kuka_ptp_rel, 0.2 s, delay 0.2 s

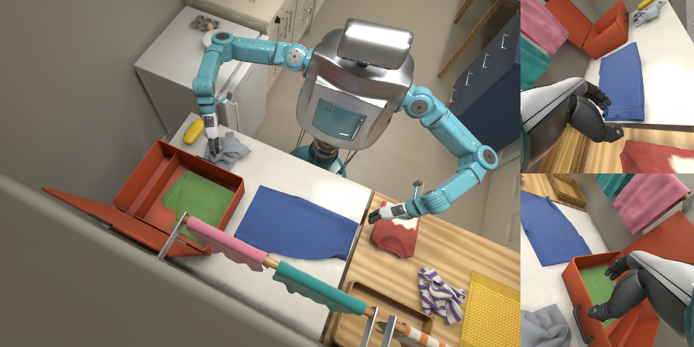R joints 55 83 -36 107 94 -67 -8, 461 -398 284, 0 0 -100, 87 50 0, 70, tips 15 4 124, 21 89 125, 4 89 125. L joints 35 70 -28 114 90 -65 -24, 431 302 184, 0 0 -100, -58 81 0, 50, tips 15 -14 124, 21 -80 126, 4 -79 125. Torso joints 331. Base. Camera 918 -1 1278, -38 -17 -91, -43 90 2

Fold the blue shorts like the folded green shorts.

R: PTP_REL {A1 1.44, A2 -5.74, A3 -0.58, A4 1.49, A5 -3.50, A6 -2.28, A7 1.41}
R: GRIP(84.6)
R: SET_thumb({thumb_x -0.1, thumb_y -9.8, thumb_z 0.0})
R: SET_index({index_x 0.0, index_y 9.8, index_z 0.0})
R: SET_middle({middle_x -0.1, middle_y 10.4, middle_z 0.0})
L: PTP_REL {A1 0.00, A2 -0.02, A3 -0.01, A4 -0.11, A5 0.05, A6 0.00, A7 -0.11}
L: GRIP(50.3)
